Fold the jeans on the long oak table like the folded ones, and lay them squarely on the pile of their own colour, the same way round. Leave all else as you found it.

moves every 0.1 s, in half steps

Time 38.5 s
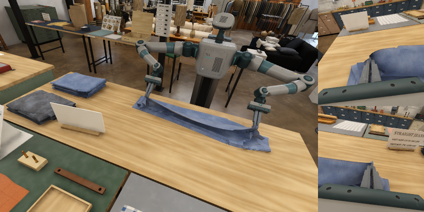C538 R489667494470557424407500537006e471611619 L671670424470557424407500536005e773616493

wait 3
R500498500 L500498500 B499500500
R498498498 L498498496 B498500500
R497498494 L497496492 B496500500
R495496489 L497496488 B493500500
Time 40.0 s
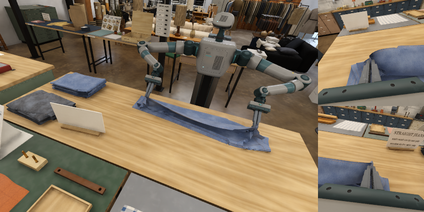C538 R489668495470558424407500537006e474613622 L672670425470558424407500536005e773618499

R486496462 L486498462 B484500500
R485496464 L486496462 B484500500
R485498464e497500466 L488496463 B484500500
R487498467 L487496465e482500478 B485500500
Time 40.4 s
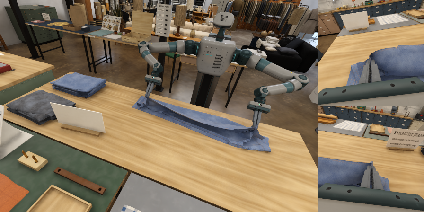C538 R489668495470558424407500537006e476614623 L672670425470558424407500536005e772619502

R487498467 L489496467 B486500500
R487498469 L489498469 B488500500
R489498473 L489498473 B489500500
R490498475 L490498475 B490500500
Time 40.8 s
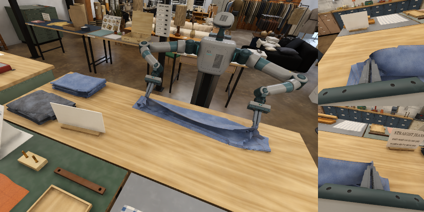C538 R489668495470558424407500537006e478614624 L672670425470558424407500536005e771619504

R492496481 L494496479 B491500500
R493496485 L496496483 B493500500
R495496489 L497498490 B495500500
R497498492 L497498492
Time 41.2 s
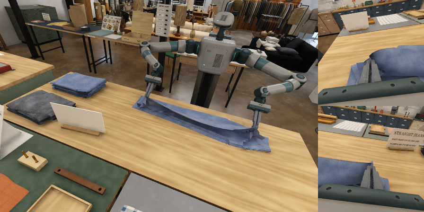C538 R489667495470557424407500537006e479615624 L672670425470557424407500536005e771620505

hold
hold
hold
hold
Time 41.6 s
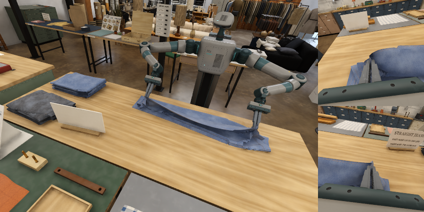C538 R489668494470558424407500537006e479615624 L671670424470557424407500536005e770620505

hold
R502498502
hold
R502498504 L502500504
R505500513 L503502508
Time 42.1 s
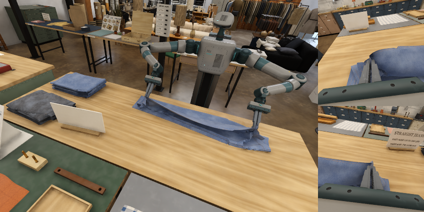C538 R489668494470557424407500537006e479615624 L671670424470557424407500536005e771620505

R508502525498500502500 L506504517498500502500
R513504535 L510506523496500502500
R518508546496500502500 L513510531
R521510552 L515514536496500502500
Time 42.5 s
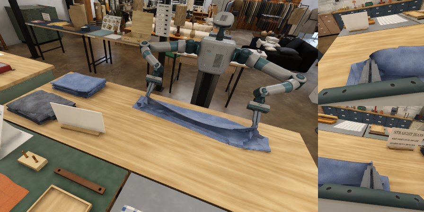C538 R491669499470556423407500536006e479615628 L672671427470556423407500536005e772620507

R521512552496500502500 L515514536496500502500
R518510544 L511512529
R513510535 L508510523e509522515
R511508529498500500500 L504510518498500502500e506546521
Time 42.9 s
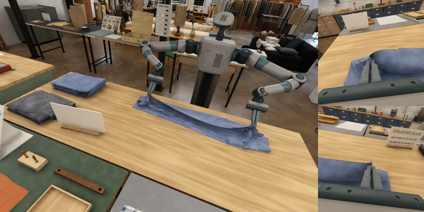C538 R494671506470555422407500536006e480615634 L674674432469555422407500537005e775622510

R510508525e504514520 L506510519e507566529
R512508523498500500500e506528523 L506508517e507574533
R512508519e508542523 L507506515e503570530
R508508519498500502500e510548525 L507506513496500500500e501566530
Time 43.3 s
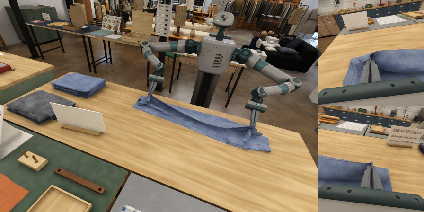C538 R496672509470554422407500536006e480619638 L675675434469554422407499537005e776632515

R506508517e512550525 L507506511e497562528
R506508517498500502500e514552525 L505506511e495562528
R506506519e516554526 L505506511e493564529
R506508519e517558528 L507508511498498502500e493568533
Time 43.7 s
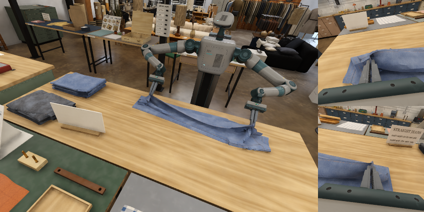C538 R497674512470553421407500536006e482627642 L676677436469553421407500537005e776642520

R506510521496502502500e523568530 L507510513e488576539
R506512523e529578535 L507512513e484584545
R506514525e535582538 L507514515e479590548
R507518527e542590538 L506516517496500500500e472596556
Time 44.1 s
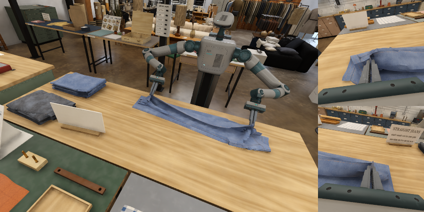C538 R498676515470552420407500536006e487638648 L676679438468553421407500537005e774655527

R509526531498502502500e560612546 L508522519496500502500e459616572
R510534537496502502500e579630554 L512528521496498502500e443632589
R510538541e589632557 L514532523496498502500e435632594
R510536541496502502500e589616551 L514530523e433614588
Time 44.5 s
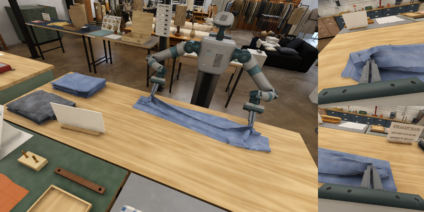C538 R500682521469551420407500536006e497657656 L678683441468551420407499537005e767674540

R509530533e579592538 L510526519e441588571
R506524525498502502500e562568526 L507520513498498500500e453560552
R503514514e539542514 L505512507e471536529
Re520520506 L504506504
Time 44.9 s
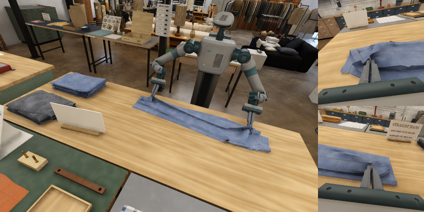C538 R501686525469550419407500536006e508669662 L679687444468550419407500537005e759686550

hold
R502498502
hold
hold
R500492498 L500494500
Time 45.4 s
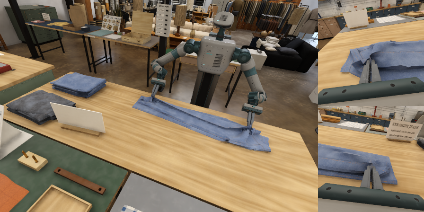C538 R501687525468550419407500536006e509670662 L679687444468550419407500536005e759686551

R499484494 L498486496498500500500
R495472487498500502500 L497474492496500502500
R494460483496500502500 L495464485494500503500
R492452477492500503500 L494454481492500503500
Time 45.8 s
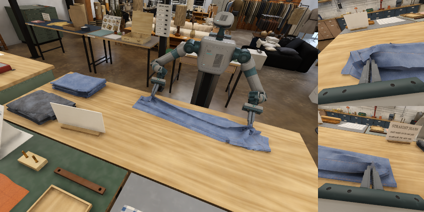C538 R501683523468549419407500536006e508669660 L678684442468548418407500536005e758686549

R491442473492500503500 L492446477492500503500
R489440469489500505500 L492442475490500503500
R487438467489500505500 L491440473489500505500e485496468
R486440462489500505500 L491440471487500505500e483498468
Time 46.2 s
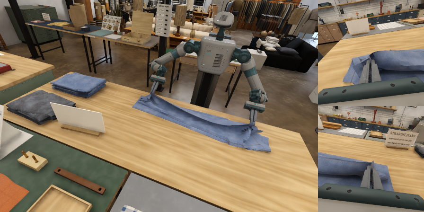C538 R499674518467544416407500536006e505668654 L677675438467543416407500536005e757685543

R486440462487500505500 L489442469487500505500e479500468
R484442458487500505500 L489444467487500505500e479498468
R484446456487500505500 L487446465487500505500e475500469
R483448452485500505500 L488448463487500507500e465508470
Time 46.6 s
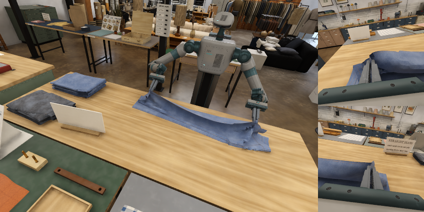C538 R496665511466538414407500536006e503668647 L675666432466537414407500537005e753684538

R481452450485500505500 L486448458485500507500e450518475
R481454448485500505500 L484452456485500507500e438526478
R479458446485500507500e511524445 L482452454485500505500e428528479
R479462444485500507500e522536440 L482458454485498505500e422530478
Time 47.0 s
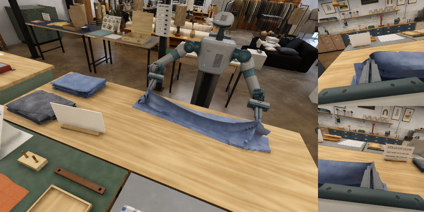C538 R493658502466530411407500536006e503671639 L672659425465530411407500537005e745688534

R478466442485500507500e532546435 L483460452485498505500e418528480
R478468442485500505500e537548429 L483464450485498507500e418526480
R478472440485500505500e541548428 L481468448487500507500e418522480
R478476440485502505500e541544426 L481472446487500505500e420518478
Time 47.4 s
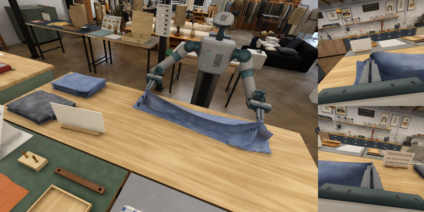C538 R489653492465522409407500536006e508678628 L668653417464522409407500537005e732692531

R478478438487502505500e541538426 L479476446487500505500e422512476
R476482437487502505500e539532425 L479478444487500505500e428508477
R476484437489500505500e537526425 L479480444487500505500e438500474
R478486440489500505500e533520431 L481482446489500505500
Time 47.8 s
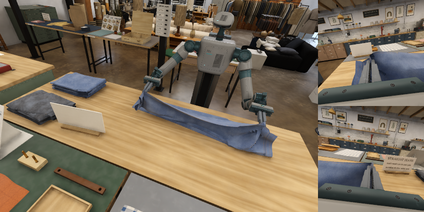C538 R484650481464515408407500536006e514683616 L664650407463515408407500537005e720693527

R479488444490500503500e528514436 L483484448489500505500
R483488452492502503500e523510446 L486488456
R488492463494502501500e518506456 L489490467494500503500e492486477
R492492477496500502500e513504469 L494492479e498490484
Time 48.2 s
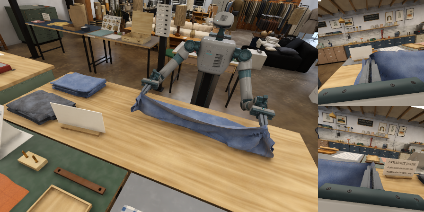C538 R481649473464511407407500536006e518685607 L662648399463511408407500537005e716692523

Re508502483
R498494498
hold
hold
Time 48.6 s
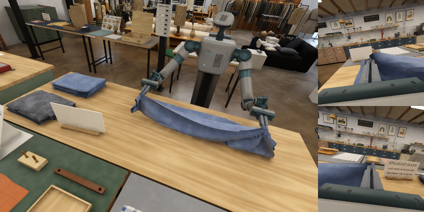C538 R480649471464509407407500536006e518685606 L661648397463509408407500537005e717691522

hold
hold
hold
hold
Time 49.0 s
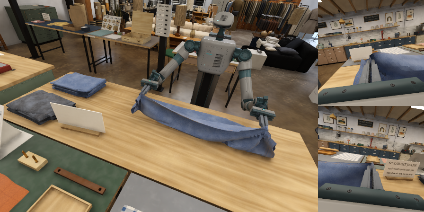C538 R480649471464509407407500536006e518685606 L661648397463509408407500537005e717691522

hold
hold
hold
hold
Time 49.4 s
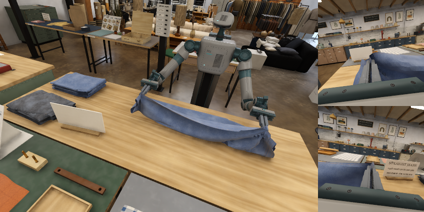C538 R480649471464509407407500536006e518685606 L661648397463509408407500537005e717691522

hold
hold
hold
hold
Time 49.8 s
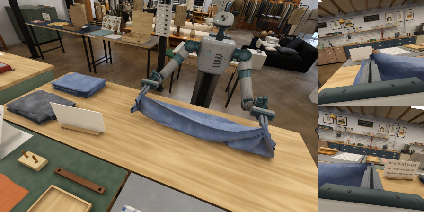C538 R480649471464509407407500536006e518685606 L661648397463509408407500537005e717691522

hold
hold
hold
hold
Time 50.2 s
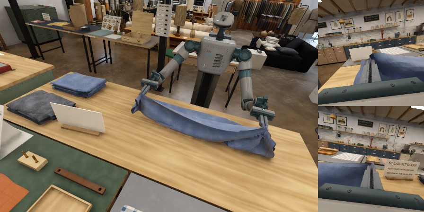C538 R480649471464509407407500536006e518685606 L661648397463509408407500537005e717691522

hold
hold
hold
hold
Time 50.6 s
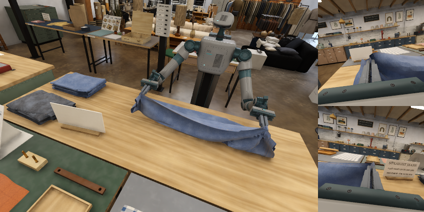C538 R480649471464509407407500536006e518685606 L661648397463509408407500537005e717691522

hold
hold
hold
hold
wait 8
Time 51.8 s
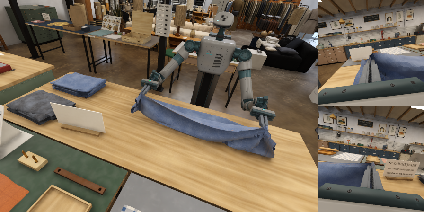C538 R480649471464509407407500536006e518685606 L661648397463509408407500537005e717691522

R503502506498502500500
R503506510e526520499 L504498504
R503506510498502502500
hold
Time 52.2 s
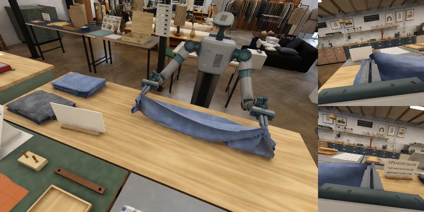C538 R481650471464509407407500536006e521687606 L661648398463509408407500537005e717691522

hold
hold
hold
hold
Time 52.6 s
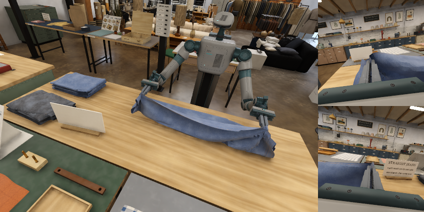C538 R481650472464508407407500537006e522687606 L661648398463509408407500537005e717691522

hold
hold
hold
hold
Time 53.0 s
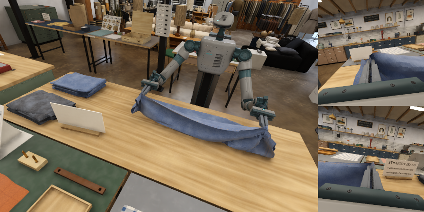C538 R481650472464508407407500537006e522687606 L661648398463509408407500537005e717691522

hold
hold
hold
hold
R503502508 L505500509
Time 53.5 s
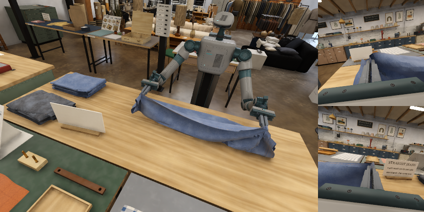C538 R481650472464508407407500537006e522687606 L661648398463509408407500537005e717691522

R505508513498500498500 L509504515
R506514521 L512508525500500500500
R508520525 L513508533502500498500e506514523
R509524531e524522524 L514512540
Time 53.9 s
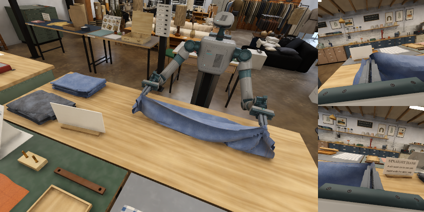C538 R482653475464508407407501536006e523689609 L663650402463510408407500537005e718692525

R511530533500502500500 L516516542
R513532535 L516520544502498500500
R514532538 L518522544502498500500e508520539
R514530538500500500500 L518524542e508520539
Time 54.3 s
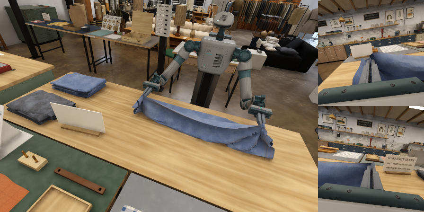C538 R484659480463508407407501537006e527693614 L665653409463512408407500537005e720695531

R514530540502500500500 L516526542502500498500e510518539
R514530540504500498500e519516536 L514530540504500498500
R514530540 L514534538504500498500
R514530538504500498500 L515536536504500498500
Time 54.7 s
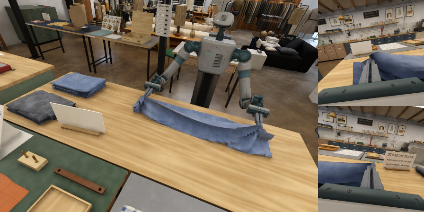C538 R486664486464511407407500537006e530695621 L668659415464514408407500537005e722699538

R516530538504500498500 L515538534504500498500
R516530540506500499500 L515538532504500498500
R516530540506502497500 L513540531504500498500
R514530540508502497500 L511540529506500499500
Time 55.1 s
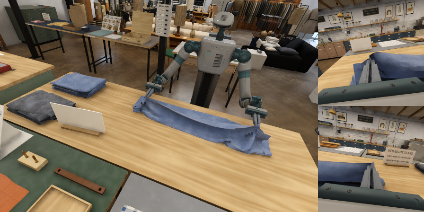C538 R489670493464514408407500537006e532697628 L670666420464517408407500537005e726700544

R514528540508500497500 L511542529506498499500e504512537
R514528540508500497500 L511544527506498499500e503512534
R514530540508500497500 L511544527506500499500e505510535
R515528536508500497500 L510540525506500497500
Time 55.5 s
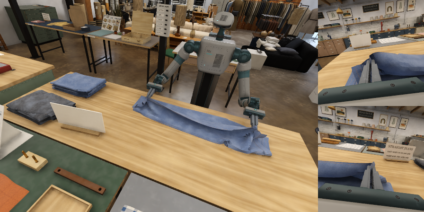C538 R491675499464520409407500537006e533697635 L671673424464521409407500537005e727702551

R513526533508500497500 L510536521
R509520527 L508530517504500498500
R508516521504500498500 L507522513
R505508513 L505514509
